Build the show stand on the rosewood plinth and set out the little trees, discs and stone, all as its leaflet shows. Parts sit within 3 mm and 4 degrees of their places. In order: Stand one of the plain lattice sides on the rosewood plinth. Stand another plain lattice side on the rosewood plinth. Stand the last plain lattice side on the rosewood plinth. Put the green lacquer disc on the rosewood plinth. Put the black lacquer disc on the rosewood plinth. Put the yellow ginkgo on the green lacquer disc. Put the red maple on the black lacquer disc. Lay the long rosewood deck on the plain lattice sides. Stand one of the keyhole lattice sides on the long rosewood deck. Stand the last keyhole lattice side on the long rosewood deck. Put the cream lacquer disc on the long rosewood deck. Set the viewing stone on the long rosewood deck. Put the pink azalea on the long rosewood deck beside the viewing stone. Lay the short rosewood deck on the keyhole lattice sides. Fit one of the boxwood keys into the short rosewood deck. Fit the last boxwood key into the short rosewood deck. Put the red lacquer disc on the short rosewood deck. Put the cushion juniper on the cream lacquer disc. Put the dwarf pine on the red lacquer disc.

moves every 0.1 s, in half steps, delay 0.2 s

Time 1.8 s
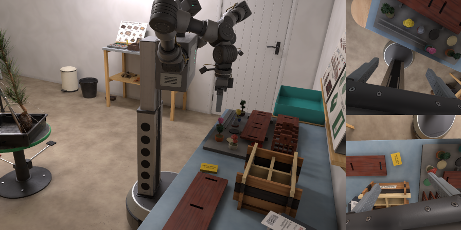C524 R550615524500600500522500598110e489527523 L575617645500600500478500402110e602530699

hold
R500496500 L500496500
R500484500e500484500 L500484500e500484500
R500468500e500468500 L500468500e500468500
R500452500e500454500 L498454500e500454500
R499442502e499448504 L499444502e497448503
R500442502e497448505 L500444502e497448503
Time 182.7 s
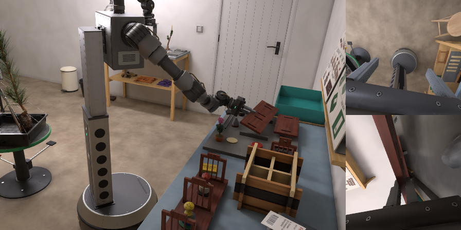C524 R624665627591529470475596516012e527623595 L457585775500600500582500443110e402509803

R500470500
R500466500
R500464500
R498464500
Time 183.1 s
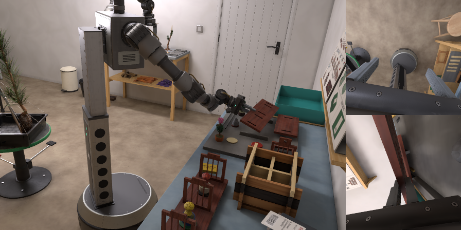C524 R624661627591529470475596516012e528622593 L457585775500600500582500443110e402509803

R500464500
R498464500
R500462500
R500464500
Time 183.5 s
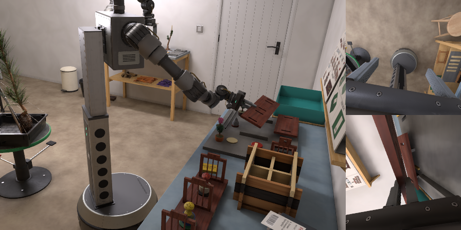C524 R624655627591529470475596516012e530619590 L457585775500600500582500443110e402509803

R500464500
R500464500
R500462500
R500464500
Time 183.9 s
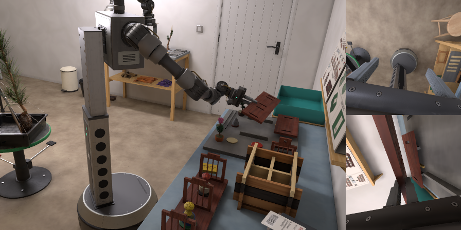C524 R624649627591529470475596516012e532616589 L457585775500600500582500443110e402509803

R498464499
R497464497501498496500
R496468493499494496500
R495476487499490496500
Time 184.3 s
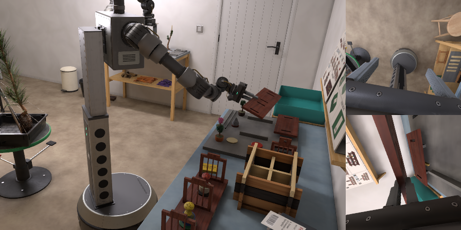C524 R624641627591528470475596516012e534613587 L457585775500600500582500443110e402509803

R492484484499488494500
R488490478499486494500
R488488476499484494500
R487486472499480494500
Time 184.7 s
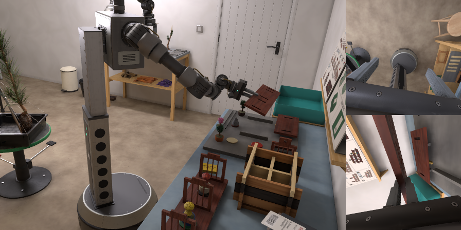C524 R622638624594526478476596513012e532612578 L457585775500600500582500443110e402509803

R484482471498478492500
R483478467496476493500
R482474463498474492500
R480474462498472490500
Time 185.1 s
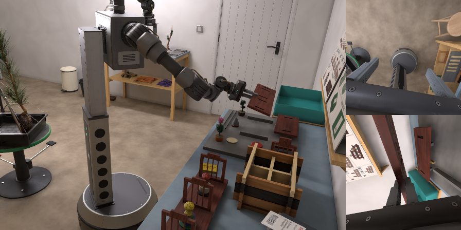C524 R620636619597524490477597509012e528608563 L457585775500600500582500443110e402509803

R477474460498472490500
R478474462498472490500
R477476460500472492500
R477476460500472492500
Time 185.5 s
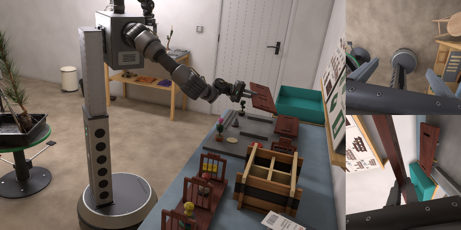C524 R616632612598519509480598503012e522598546 L457585775500600500582500443110e402509803

R477476460500470492500
R477478460500472492500
R476480461500472492500
R475482459501472489500
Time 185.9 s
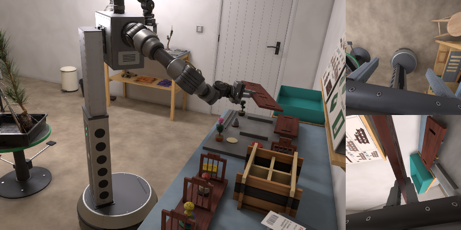C524 R612628605594515529484599500012e516588535 L457585775500600500582500443110e402509803

R476482461501472489500
R476484461502472491500
R476484461502472493500
R476484463502474493500
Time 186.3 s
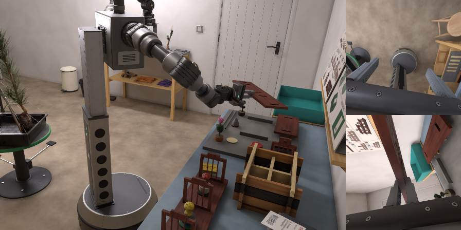C524 R607625597587510548490599497012e510579528 L457585775500600500582500443110e402509803

R477484465502476493500
R477486469502478493500
R480488470502480493500
R481490474502482493500
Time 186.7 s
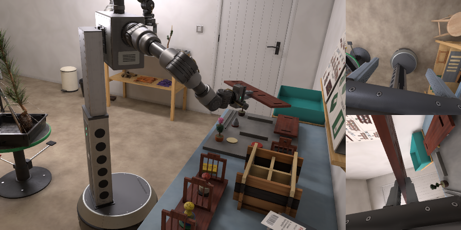C524 R602623590577507563494600497012e507575525 L457585775500600500582500443110e402509803

R483488475504482493500
R484492477505484495500
R486494479503486495500
R489494482503488495500
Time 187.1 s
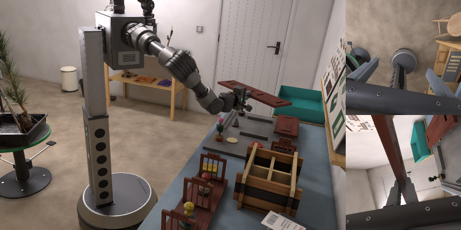C524 R598621585568503574498600498012e507574524 L457585775500600500582500443110e402509803

R490494484503488497500
R489496488503490497500
R491496490501494498500
R492496492501494498500
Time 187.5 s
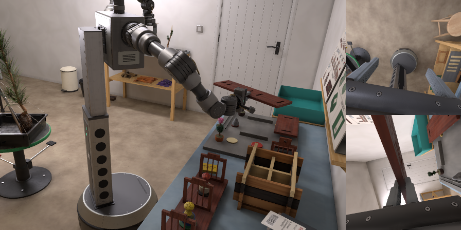C524 R596621581560501580499600499012e507576525 L457585775500600500582500443110e402509803

R494494493503496497500
R495496497
R498496499504500499500
hold
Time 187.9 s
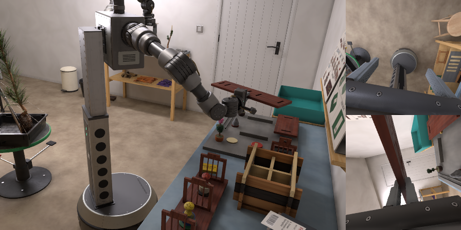C524 R595620579557500582500600499012e507577525 L457585775500600500582500443110e402509803

hold
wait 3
R499494502
hold
hold
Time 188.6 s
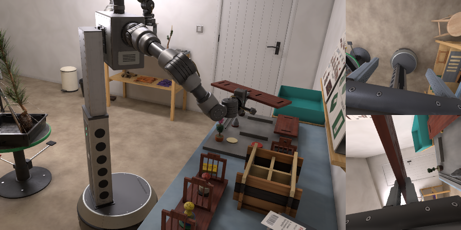C524 R595620579557500582500600500012e507577525 L457585775500600500582500443110e402509803

hold
B500500499
B502500494
B506500485
B510500474
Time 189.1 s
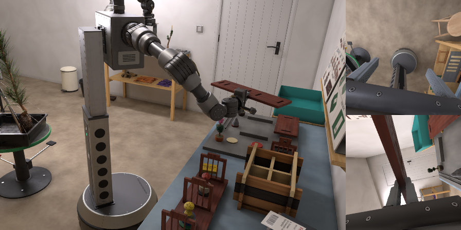C524 R594620579558500582500600500012e506576524 L458585775500600500582500443110e402509803

R502498500 B513500465
R501498498 B516499457
L504500499 B519499449
R497498497 B522499441
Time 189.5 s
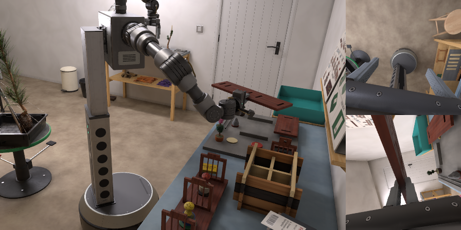C524 R592620567564500577500600500012e499576518 L470585773500600500577500437110e420509805

B525499435
B527498429
B529498423
B531498419
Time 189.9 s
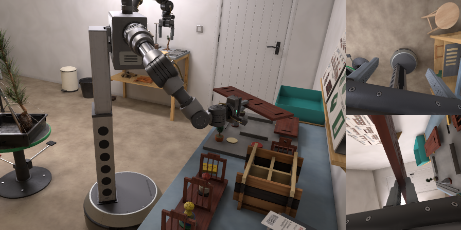C524 R581620537578500563500600500012e482576509 L503585763500600500564500423110e457509805

R498498499 B532497417
R498496499 L500500498 B533497413
B533497413
L498498499 B533497416
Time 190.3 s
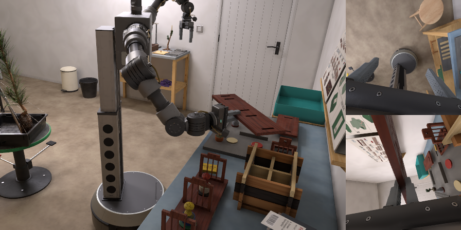C524 R563620509589500545500600500012e457576501 L534585746500600500546500411110e504509794

B532497415
R499496502501500498500 B532497416
B531497420
B529498425
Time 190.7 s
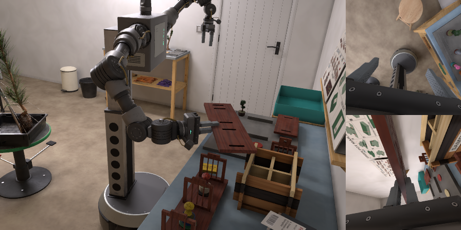C524 R535620481597500522500600500012e431576500 L566585718500600500523500403110e548509773

B527498431
B525498435
B523498440
R500496502 B519498449
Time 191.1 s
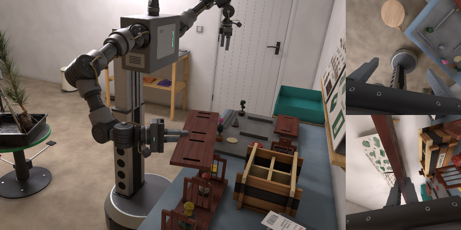C524 R503620461600500499500600500012e409576503 L589585685500600500499500400110e580509746

B516499457
L497500505 B513499465
R501494504 B510499474
R503494505 L500500506 B507499482
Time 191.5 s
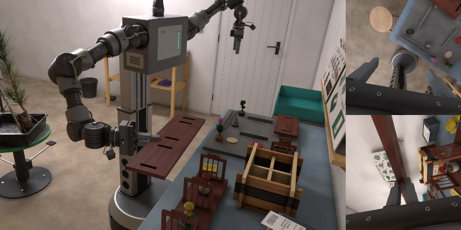C524 R486620454599500487500600500012e396576508 L597585666500600500487500401110e597509727

R505494505 L500500508
L500500506
hold
hold
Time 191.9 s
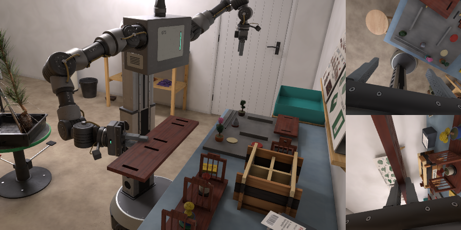C524 R480620452599500483500600500012e393576509 L599585660500600500483500401110e600509722

hold
hold
R500498500
hold
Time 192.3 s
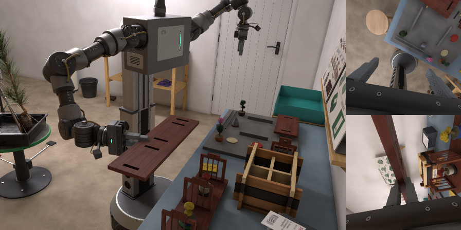C524 R480620453599500483500600500012e393576509 L599585660500600500483500401110e600509722

hold
R504500501 B500500500
R512506499
R524514496
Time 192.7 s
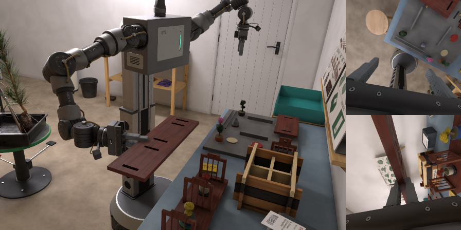C524 R480620453599500483500600500012e393577509 L599585660500600500483500401110e600509722

R536520495
R550532493
R562540490499498496500
R571548488
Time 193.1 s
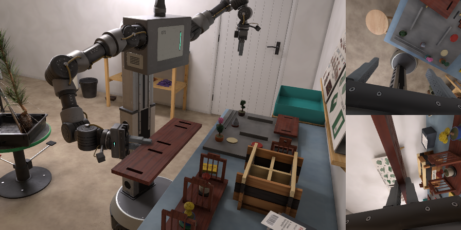C524 R486625451599500483500600500012e397582508 L599585660500600500483500401110e600509722

R577552486501498498500
R575550487
R568546491
R558540493500500498500
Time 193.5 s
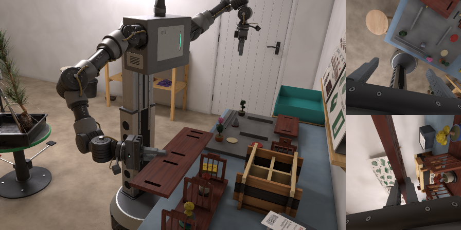C524 R501635448599500485500600500012e409595506 L599585660500600500483500401110e600509722

R548534494
R538528496
R528522497
R520512497
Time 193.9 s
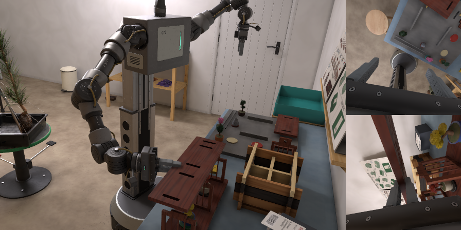C524 R510642447599500485500600500012e420603507 L599585660500600500483500401110e600509722

R512506499
hold
hold
hold
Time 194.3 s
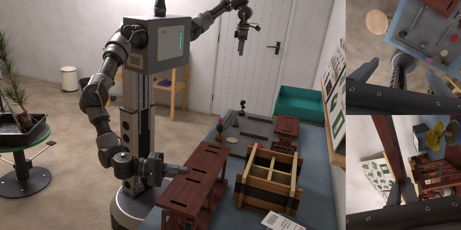C524 R514646446599500485500600500012e424606507 L599585660500600500483500401110e600509722

R499502502
R500508502
R500514502
R500516502
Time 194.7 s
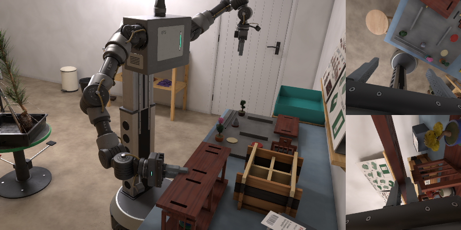C524 R514647446599500485500600500012e425607508 L599585660500600500483500401110e600509722

R500512502
R500508502
R500504502
R499504502
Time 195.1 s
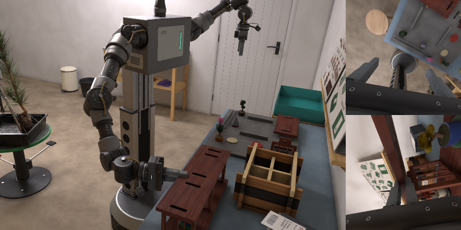C524 R514650446599500485500600500012e427610509 L599585660500600500483500401110e600509722

R500502500
R500502502
R500502500
hold
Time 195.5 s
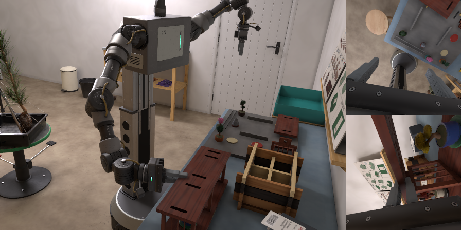C524 R514651446599500485500600500012e429611509 L599585660500600500483500401110e600509722

hold
hold
R499500502
R499504502
R500506502
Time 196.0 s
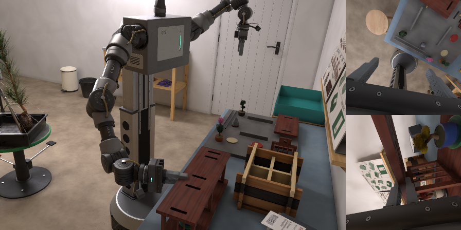C524 R514652446599500485500600500012e429612510 L599585660500600500483500401110e600509722

R500504500
R500502502
hold
hold
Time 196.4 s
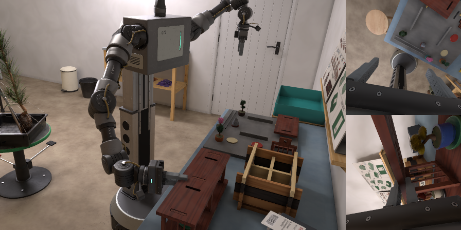C524 R514653446599500485500600500012e431613510 L599585660500600500483500401110e600509722

R499500502500500500514
hold
hold
hold
R500500500
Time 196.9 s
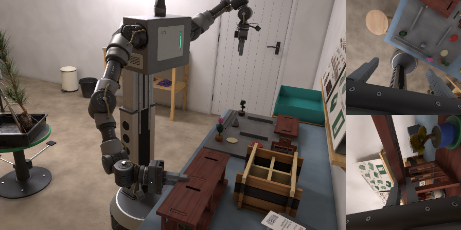C524 R514653446599500485500600500026e430613510 L599585660500600500483500401110e600509722

hold
hold
hold
hold
